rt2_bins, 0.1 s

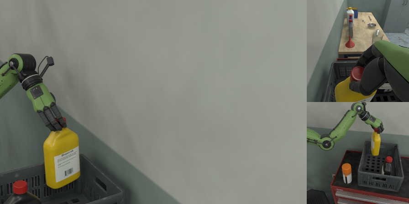R 703 -372 356, 45 21 -86, 43 -90 0, 30, tips 15 25 124, 21 67 125, 4 71 125, -12 64 122. Camera 1156 -1592 933, -12 93 -36, 98 16 7

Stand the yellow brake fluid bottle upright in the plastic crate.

0 126 126 112 128 128 126 215 128 128 128 128 128 128 128 128 128 128 128 128
